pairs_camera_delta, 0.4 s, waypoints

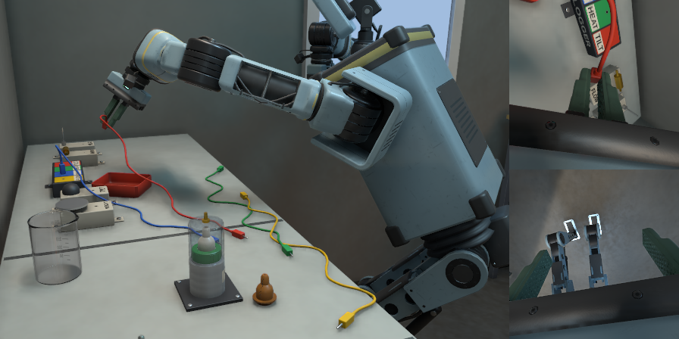R 202 -207 1585, -1 96 29, 49 -25 84, 110. L -387 -127 1341, -57 81 13, -81 -58 4, 10. Base. Camera 1273, 1 -96 -29

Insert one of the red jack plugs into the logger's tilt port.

R: position x=+0 y=+0 z=+0 | L: position x=-48 y=+1 z=-10 rotation rx=-16.1 ry=+14.8 rz=+3.3 grip=-10 | base forward=+0 left=+0 turn_left=+0.0
